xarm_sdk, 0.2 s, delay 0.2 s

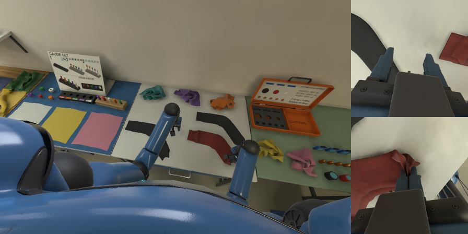R 358 -295 826, 0 0 -100, -85 -52 0, 7. L 478 92 892, 9 0 -100, 0 -100 0, 60. Base. Head 10 58. Camera 98 12 1644, 52 9 -85, 17 -98 0
right.set_servo_cartesian([358.4, -295.1, 825.7, -179.9, -0.2, -58.7])
right.set_gripper_position(60)
left.set_servo_cartesian([478.0, 91.6, 892.0, 180.0, -4.9, -0.2])
left.set_gripper_position(544)
base.move(0.0, 0.0, 0.0)
head.move(10.0, 58.0)

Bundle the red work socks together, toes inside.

right.set_servo_cartesian([366.2, -287.3, 848.9, -179.1, -0.8, -52.5])
right.set_gripper_position(49)
left.set_servo_cartesian([478.0, 91.6, 892.1, 180.0, -4.8, -0.2])
base.move(0.0, 0.2, 0.0)
head.move(10.1, 58.0)
